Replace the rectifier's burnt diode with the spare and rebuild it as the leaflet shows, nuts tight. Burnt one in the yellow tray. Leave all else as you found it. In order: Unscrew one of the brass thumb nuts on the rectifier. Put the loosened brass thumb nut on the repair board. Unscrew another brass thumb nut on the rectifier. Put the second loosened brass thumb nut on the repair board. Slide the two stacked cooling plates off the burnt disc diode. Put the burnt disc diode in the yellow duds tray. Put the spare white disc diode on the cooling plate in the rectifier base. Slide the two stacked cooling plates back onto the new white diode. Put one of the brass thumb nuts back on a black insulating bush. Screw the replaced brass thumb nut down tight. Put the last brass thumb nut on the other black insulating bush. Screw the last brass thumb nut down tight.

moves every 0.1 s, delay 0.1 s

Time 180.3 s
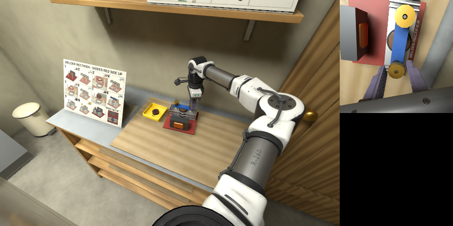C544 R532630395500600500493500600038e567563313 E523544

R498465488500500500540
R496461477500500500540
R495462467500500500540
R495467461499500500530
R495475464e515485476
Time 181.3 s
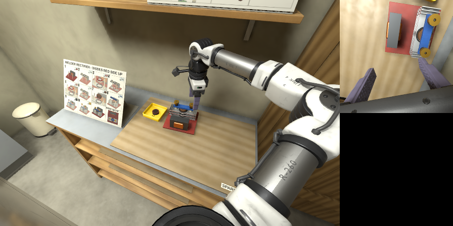C544 R529606375500600500493500600081e575548298 E523544

hold
hold
hold
hold
hold
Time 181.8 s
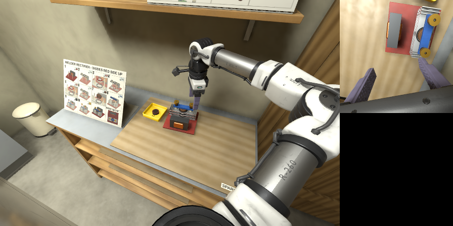C544 R529606375500600500493500600081e575548298 E523544

hold
hold
hold
hold
hold
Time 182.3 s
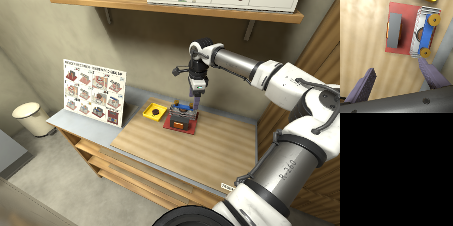C544 R529606375500600500493500600081e575548298 E523544

done
